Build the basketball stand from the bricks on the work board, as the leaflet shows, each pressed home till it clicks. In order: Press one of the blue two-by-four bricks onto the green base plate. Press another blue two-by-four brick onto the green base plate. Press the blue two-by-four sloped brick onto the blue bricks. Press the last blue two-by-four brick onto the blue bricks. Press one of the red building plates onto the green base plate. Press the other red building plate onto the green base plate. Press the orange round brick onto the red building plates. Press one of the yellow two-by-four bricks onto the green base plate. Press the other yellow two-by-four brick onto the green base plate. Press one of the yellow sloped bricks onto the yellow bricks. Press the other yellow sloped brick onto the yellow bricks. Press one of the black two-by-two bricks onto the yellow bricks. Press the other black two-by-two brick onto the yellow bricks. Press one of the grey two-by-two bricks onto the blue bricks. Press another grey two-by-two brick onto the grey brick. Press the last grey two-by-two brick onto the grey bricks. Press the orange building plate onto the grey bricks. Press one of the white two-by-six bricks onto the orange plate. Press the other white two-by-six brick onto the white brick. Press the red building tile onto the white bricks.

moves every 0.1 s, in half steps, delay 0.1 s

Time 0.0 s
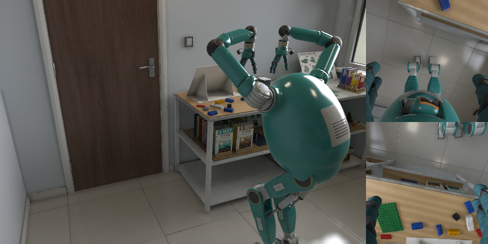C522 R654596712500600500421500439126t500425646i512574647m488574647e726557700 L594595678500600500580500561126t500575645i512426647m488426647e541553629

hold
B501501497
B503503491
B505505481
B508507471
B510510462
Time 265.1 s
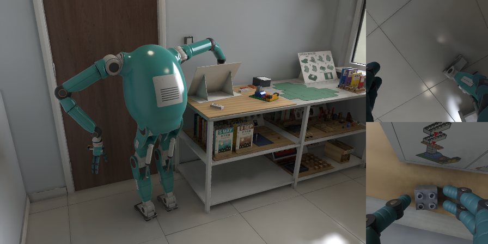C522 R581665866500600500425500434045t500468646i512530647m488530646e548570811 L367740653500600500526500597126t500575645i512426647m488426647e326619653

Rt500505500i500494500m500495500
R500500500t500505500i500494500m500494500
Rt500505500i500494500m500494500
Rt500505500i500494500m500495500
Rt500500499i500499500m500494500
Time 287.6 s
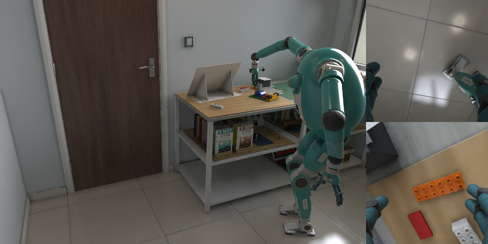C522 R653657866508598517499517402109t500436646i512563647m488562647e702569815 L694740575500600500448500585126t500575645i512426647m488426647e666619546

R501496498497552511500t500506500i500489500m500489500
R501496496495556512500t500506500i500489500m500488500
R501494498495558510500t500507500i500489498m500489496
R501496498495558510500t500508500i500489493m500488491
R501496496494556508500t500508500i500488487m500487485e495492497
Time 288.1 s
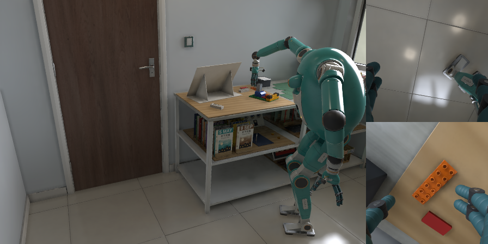C522 R654656865505599510451511414082t500446646i512546646m488545646e702568815 L694740575500600500448500585126t500575645i512426647m488426647e666619546

R501496496494556508500t500508497i500488486m500489488
R499496496493556506500t500509493i500490491m500490493
R503500497495554504500t500509490i500490496m500492498
R501502498495548504500t500512487i500498499m500495499
R502508499497534503500t500510490i500496499m500497499
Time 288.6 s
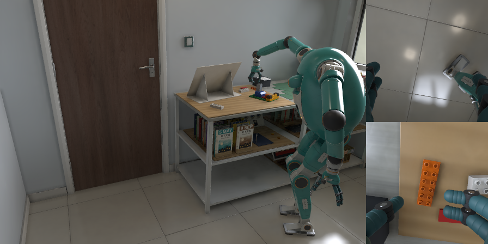C522 R654655864501600502413502451050t500461639i512528631m488527631e701568815 L694740575500600500448500585126t500575645i512426647m488426647e666619546

R499522498499518502500t500508495m500498500
R499522498t500506498i500497500m500499500
R500512500t500501502i500499500
Rt500502500i500495499m500496499
Rt500503499i500499500m500499500
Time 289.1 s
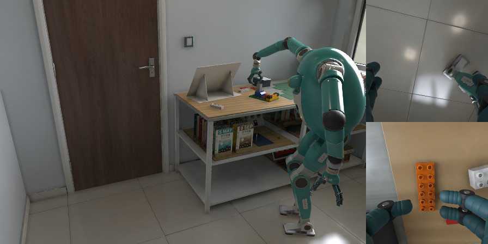C522 R654659864500600501406500466034t500473630i512524631m488524631e700569815 L694740575500600500448500585126t500575645i512426647m488426647e666619546

Rt500503499m500501500
R502510499
R502526499498500501500i500501500m500501500
R502538499
R502540499
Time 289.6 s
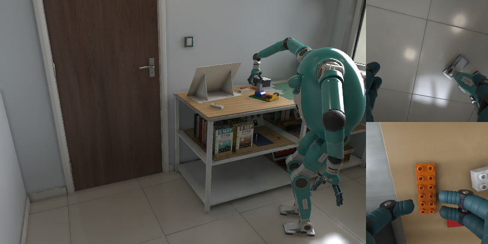C522 R654662864500600500406500466031t500475630i512523630m488524630e700571815 L694740575500600500448500585126t500575645i512426647m488426647e666619546

R500534500
R500524500
R500514500
hold
hold
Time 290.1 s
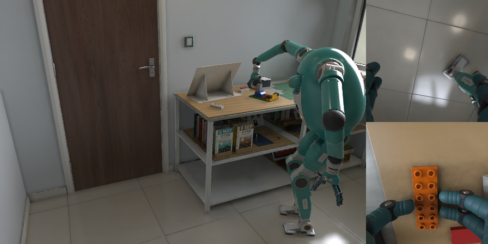C522 R654669864500600500406500466031t500476630i512523630m488524630e697575816 L694740575500600500448500585126t500575645i512426647m488426647e666619546

hold
Rt500505500i500495500m500495500
hold
Rt500505500i500495500m500495500
Ri500495500m500495500
Rt500502500i500495500m500495500
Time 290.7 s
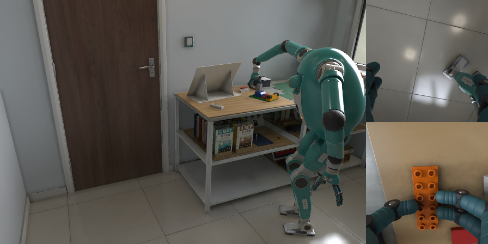C522 R654669864500600500406500466021t500481630i512518630m488518630e697575816 L694740575500600500448500585126t500575645i512426647m488426647e666619546

Rt500503499i500495500m500495500
Rt500500499i500499500m500500499
Rt500502498i500498499m500499499
Ri500498498m500498498
R500498500t500504498i500497498m500497499
R500490500
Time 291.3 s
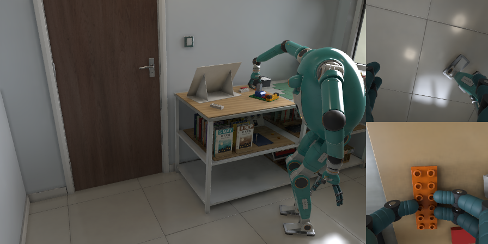C522 R654669864500600500406500466019t500480630i512516631m488516630e697575816 L694740575500600500448500585126t500575645i512426647m488426647e666619546

R498478501
R497462497500498500500
R496448487500494500500
R494438466500488500500
R490436447500482500500
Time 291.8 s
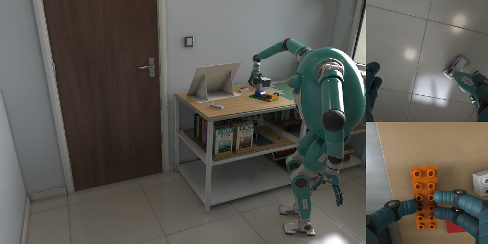C522 R654662863500600500407500464018t500480630i512516631m488516630e700570815 L694740575500600500448500585126t500575645i512426647m488426647e666619546

R489438434500480500500
R487442429498480501500
R486444427498480501500
R486446427498480501500
R486448425498480501500
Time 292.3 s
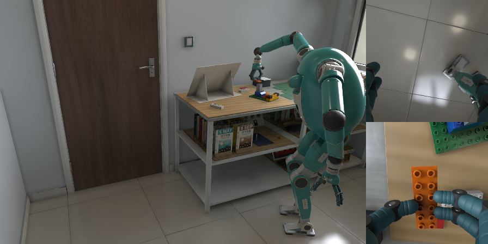C522 R651645845499600500415500448018t500480630i512516631m488516630e711558812 L694740575500600500448500585126t500575645i512426647m488426647e666619546

R488454426500480500500
R488468433500482500500
R490486445498486501500
R495508468
R499520490
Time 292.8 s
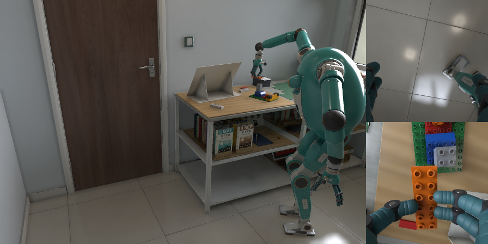C522 R647635826499600500425499434018t500480630i512516631m488516630e716554810 L694740575500600500448500585126t500575645i512426647m488426647e666619546

R499516498
R500506500
hold
hold
R500486500
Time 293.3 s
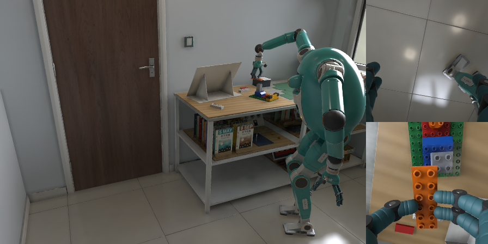C522 R647638825499600500426499433018t500480630i512516631m488516630e716554810 L694740575500600500448500585126t500575645i512426647m488426647e666619546

R501474496
R506476471502498499500
R511488447
R513508440502498501500
R512528448
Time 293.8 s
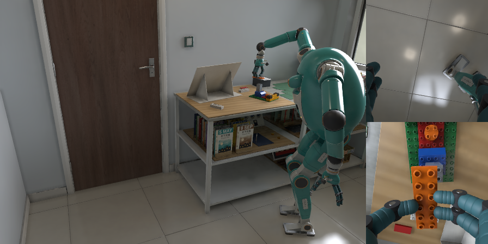C522 R649634817499600501426500433018t500480630i512516631m488516630e718552809 L694740575500600500448500585126t500575645i512426647m488426647e666619546

R507536469
R502534487
R501526498
R500518500
R498512501
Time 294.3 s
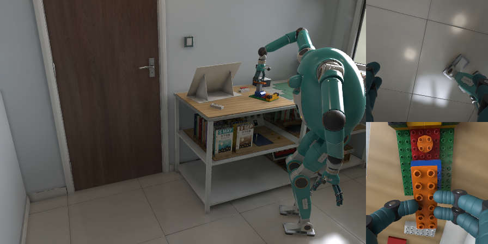C522 R650642811499600501426500432018t500480630i512516631m488516630e718552809 L694740575500600500448500585126t500575645i512426647m488426647e666619546

R500510500
hold
hold
R500506500502500499500
R500512500
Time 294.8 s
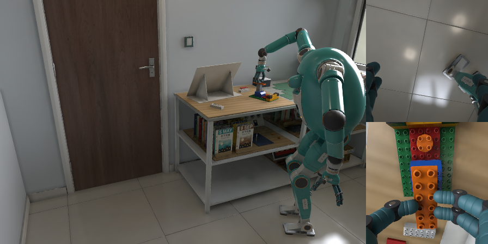C522 R650644811499600502426500432018t500481630i512516631m488516630e717553810 L694740575500600500448500585126t500575645i512426647m488426647e666619546

R500516500
R502518499
R502520499
R502522499
hold
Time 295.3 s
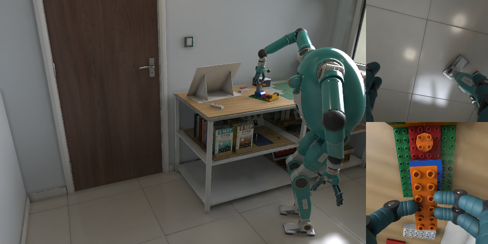C522 R650645811498600503426501432019t500480629i512516629m488516630e716553810 L694740575500600500448500585126t500575645i512426647m488426647e666619546

R502520501
R502514501
R502508501
R501502502
R500496500
hold
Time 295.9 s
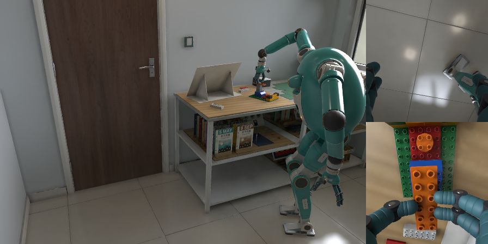C522 R650645811499600502426501432019t500480629i512516630m488516630e716553810 L694740575500600500448500585126t500575645i512426647m488426647e666619546

R500498500
Rt500503498
hold
Rt500502499i500498500m500498500
Rt500501500i500499500m500499500
R500498500t500499500i500501500m500501500
Rt500498500i500503500m500503500
Rt500496500i500504500m500504500
Rt500495500i500507500m500507500
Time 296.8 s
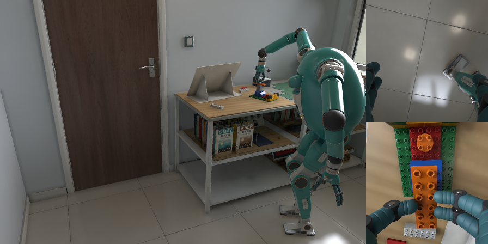C522 R650644811499600502426501432020t500479630i512517631m488516631e717553810 L694740575500600500448500585126t500575645i512426647m488426647e666619546

hold
Rt500499499
hold
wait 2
R500498500
R500494500
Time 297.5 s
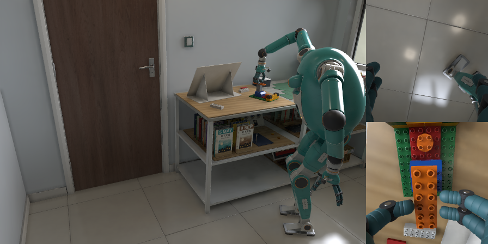C522 R650644811499600502426501432031t500475629i512524631m488523631e717553810 L694740575500600500448500585126t500575645i512426647m488426647e666619546

R500490500
R500486500500498500500
R499474504500494500500e510502499
R495464510500486500500
R481474527499470498500
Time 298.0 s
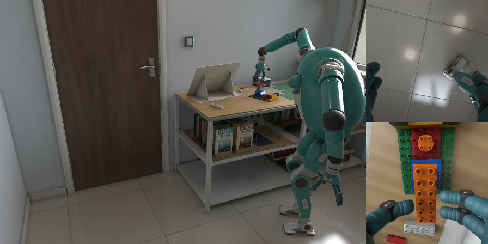C522 R650640811499600502428501431031t500475629i512524631m488523631e718553809 L694740575500600500448500585126t500575645i512426647m488426647e666619546

R470494545499454496500
R462508555499444498500
R462516560499440498500
R462520560499438498500
R461522558499438498500
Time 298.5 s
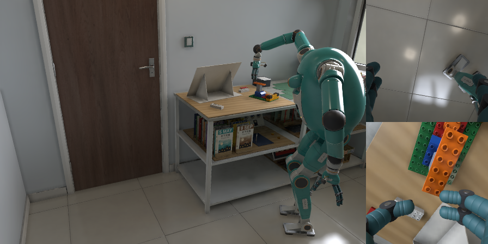C522 R642639823499600501463501407031t500475629i512524631m488523631e712557812 L694740575500600500448500585126t500575645i512426647m488426647e666619547

R463524557500438500500
R463528557500438500500
R465530557500438500500
R466530552499440498500
R472534544499446498500
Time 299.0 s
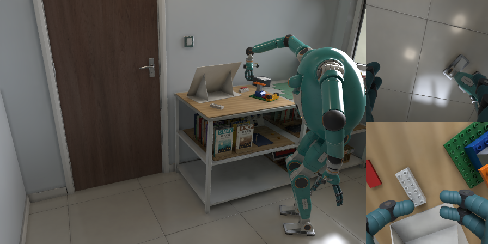C522 R632645839500600500521500402031t500475629i512524631m488523631e698566814 L694740575500600500448500585126t500575645i512426647m488426647e666619546

R477538534500454500500
R487536521501470502500
R495532506
R502520499502498499500
hold
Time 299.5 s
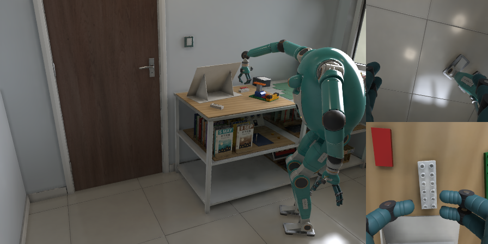C522 R627655847500600500553500415031t500475629i512524631m488523631e690575815 L694740575500600500448500585126t500575645i512426647m488426647e666619547

hold
hold
R502518499500498500500
R503536497e493504498
R503542497e491510498
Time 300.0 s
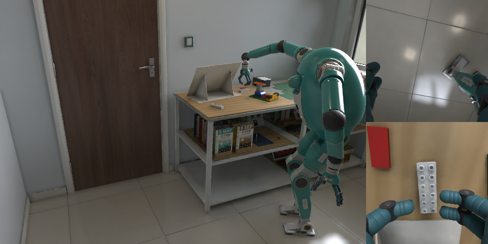C522 R627658847500600500553500415031t500475629i512524631m488523631e689575815 L694740575500600500448500585126t500575645i512426647m488426647e666619547

R500534500
R501530502
R500520500
hold
R500502500501500502500
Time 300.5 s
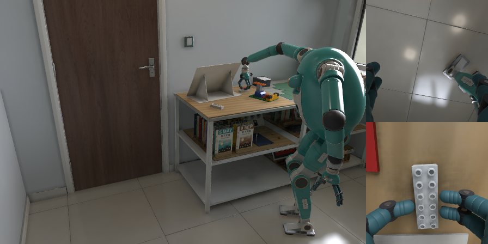C522 R627666847500600500553500415031t500475629i512524631m488523631e687579814 L694740575500600500448500585126t500575645i512426647m488426647e666619547

hold
hold
Rt500506500i500496500m500496500
Rt500507500i500495500m500495500
Ri500495500m500495500
Ri500495500m500495500
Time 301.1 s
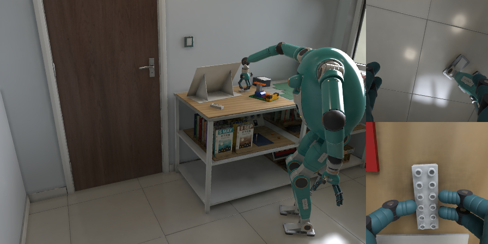C522 R627666847500600500553500415024t500480629i512521631m488521631e688579814 L694740575500600500448500585126t500575645i512426647m488426647e666619547

Ri500495500m500495500
Rt500497500i500495500m500499500
Rt500499499i500499499m500499499
Rt500502498i500499498m500498498
Rt500502499i500500499m500499499
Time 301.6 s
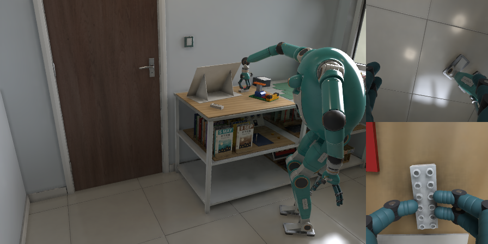C522 R627666847500600500553500415019t500480629i512516631m488517631e688579814 L694740575500600500448500585126t500575645i512426647m488426647e666619547

R500498500t500502500i500499500m500498500
R500490500i500498500
R500476500
R500456500500498500500t500503499m500497499
R503440497500496500500i500498499
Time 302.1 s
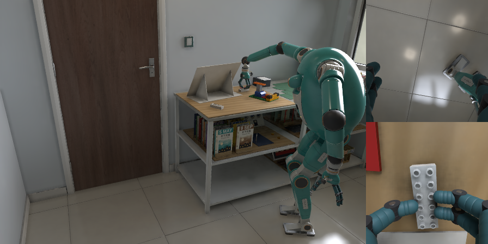C522 R627664847500600500553500415019t500480630i512516631m488516631e688577815 L694740575500600500448500585126t500575645i512426647m488426647e666619547

R512424484500494500500
R519416467500492500500
R531422451498492501500
R540434440498492501500t500504498i500497499
R548446429500492500500m500496498
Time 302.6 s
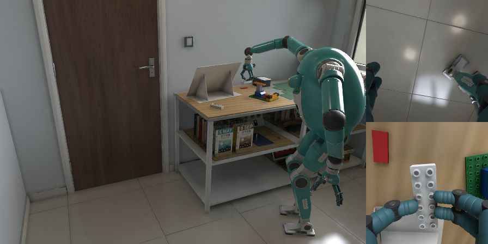C522 R632644840499600500558501419018t500480630i512516631m488516631e699566814 L694740575500600500448500585126t500575645i512426647m488426647e666619547

R550456424500490500500
R551464420498490501500
R551470420498492501500
R546486430498494501500
R538502445498494499500e534488488
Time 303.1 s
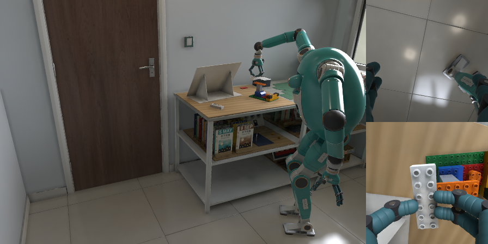C522 R645632819498600501565502424018t500480630i512516631m488516631e717553810 L694740575500600500448500585126t500575645i512426647m488426647e666619547

R522518468498496499500
R507524489
R500518500
hold
hold
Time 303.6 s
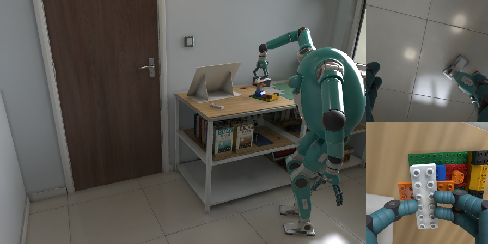C522 R650636811498600500567501426018t500480630i512516631m488516631e721552808 L694740575500600500448500585126t500575645i512426647m488426647e665619546

hold
R499506498502502499500
R501514498502506501500
R501514498502504501500
R502510499
hold
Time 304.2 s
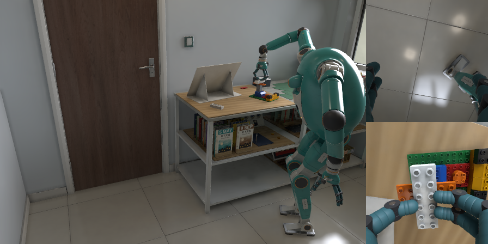C522 R650638811498600502565503424018t500480630i512516631m488516631e720552809 L694740575500600500448500585126t500575645i512426647m488426647e665619546

hold
R500506500498500501500
R500512500
R500516500498500501500
R500518500
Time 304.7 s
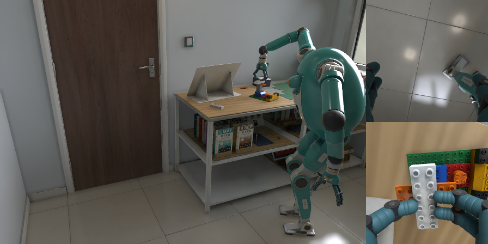C522 R650639811498600501565502424018t500480630i512516630m488516630e720552809 L694740575500600500448500585126t500575645i512426647m488426647e665619546

R500518500
R500520500
R500520500i500498501m500497500
Ri500497500
R500514500
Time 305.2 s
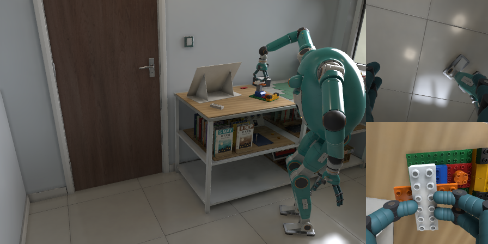C522 R650640811497600501565503424019t500480629i512516629m488516629e719552809 L694740575500600501448500585126t500575645i512426647m488426647e666619546

R500506500
R500500500
R500496500
R500496500
hold
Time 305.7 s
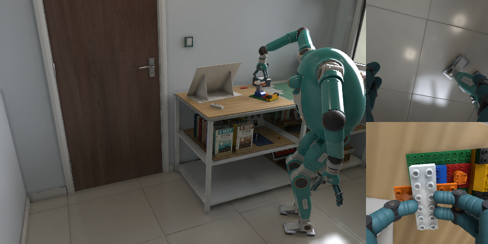C522 R651640811498600501565502424018t500480630i512516630m488516631e720552809 L694740575500600500448500585126t500575645i512426647m488426647e665619546

hold
Rt500502499i500499499m500498499
R498498501t500499500i500500499m500500499
Rt500498500i500502500m500502500
R500498500t500497500i500503500m500503500
Rt500495500i500507501m500507501
Rm500506500
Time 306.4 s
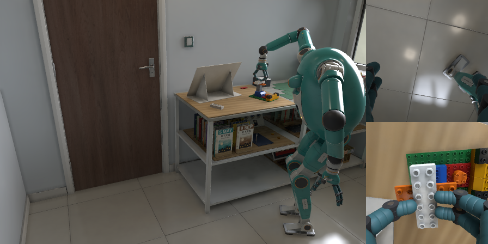C522 R650639811497600501565502424023t500478630i512518630m488518631e720552809 L694740575500600500448500585126t500575645i512426647m488426647e665619546

Rt500498500
Ri500502500
Rm500501500
Ri500501500
R500500500
R500496500
R500492500
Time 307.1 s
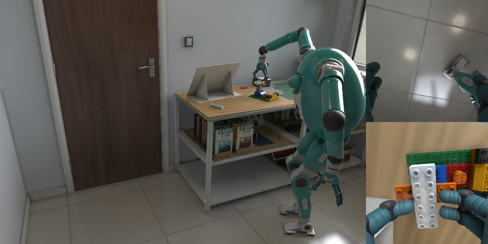C522 R650639811498600501565502424031t500475630i512523631m488523631e720552809 L694740575500600500448500585126t500575645i512426647m488426647e665619546

R500490500
R495480497500502500500
R487462491500506500500
R468462476500516500500
R436480453500530500500
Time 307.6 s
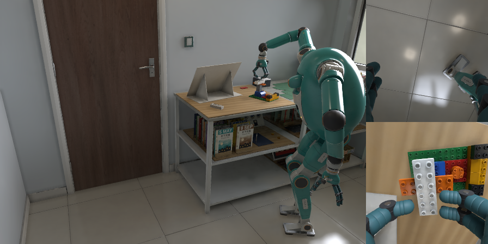C522 R648633810497600501562502422031t500475630i512523631m488523631e721551808 L694740575500600500448500585126t500575645i512426647m488426647e665619546

R412498437499538498500
R404510431499540498500
R400514426500542500500
R400516426501544502500e385552501
R403518427500544500500e386542488
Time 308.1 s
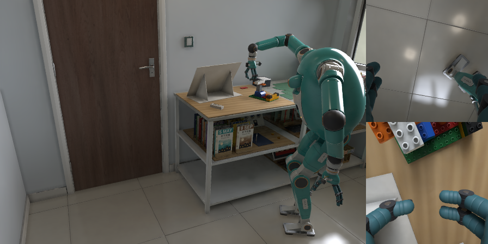C522 R624633792499600501531501405031t500475630i512523631m488523631e698563814 L694740575500600500448500585126t500575645i512426647m488426647e665619546

R402518425500542500500
R402520425500542500500
R403516429501542502500
R405516428501542502500
R405516426501542502500
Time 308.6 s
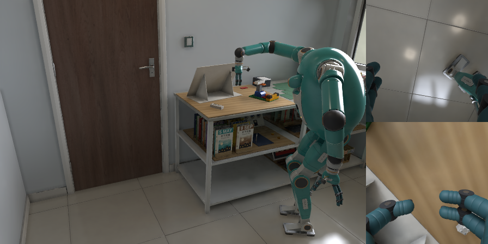C522 R597638772500600501491501400031t500475630i512523631m488523631e666575806 L694740575500600500448500585126t500575645i512426647m488426647e666619547

R402518425501544502500
R403518427500542500500
R403520429501542502500
R403524429501542502500e422514394
R416532437501538502500
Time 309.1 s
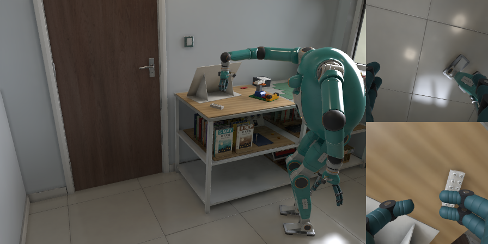C522 R570643752501600500452500412031t500475630i512523631m488523631e640583785 L694740575500600500448500585126t500575645i512426647m488426647e666619547

R435544451501532502500
R460552470501522502500
R482548489
R496534499
R501516502
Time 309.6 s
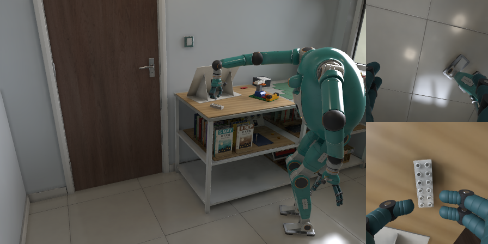C522 R557654743501600500435501424031t500475630i512523631m488523631e628589763 L694740575500600500448500585126t500575645i512426647m488426647e666619547

hold
hold
R504518501500498500500
R509536502
R508544500500498500500
